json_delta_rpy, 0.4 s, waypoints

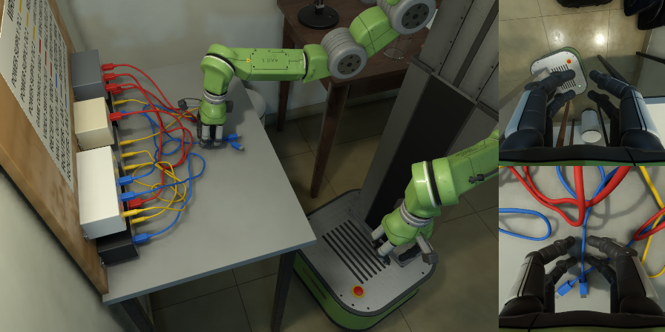R 447 -341 20, 19 -7 -98, -34 -94 0, 15, tips 18 -16 147, 18 15 146, -18 16 146, -18 -16 147. L 278 198 51, 0 0 -100, 94 -35 0, 20, tips 18 18 147, 18 -18 147, -18 -18 147, -18 18 147. Base. Camera 759 363 841, -34 -53 -78, -84 54 0

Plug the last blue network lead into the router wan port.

{"right": {"position": {"x": -0.4, "y": -0.2, "z": -3.8}, "rotation": {"roll": -0.1, "pitch": -0.2, "yaw": 0.0}, "thumb": {"thumb_x": 0.0, "thumb_y": 1.3, "thumb_z": 0.1}, "index": {"index_x": 0.0, "index_y": -0.6, "index_z": 0.1}, "middle": {"middle_x": 0.0, "middle_y": -0.9, "middle_z": 0.0}, "ring": {"ring_x": 0.0, "ring_y": -0.4, "ring_z": -0.4}}, "left": {"position": {"x": -0.3, "y": 0.2, "z": 0.1}, "thumb": {"thumb_x": 0.0, "thumb_y": -0.6, "thumb_z": 0.0}, "index": {"index_x": 0.0, "index_y": -0.7, "index_z": 0.6}, "middle": {"middle_x": 0.0, "middle_y": 0.3, "middle_z": 0.3}, "ring": {"ring_x": 0.0, "ring_y": 0.5, "ring_z": 0.5}}, "base": {"forward": 0.1, "left": -0.1, "turn_left": 0.0}}
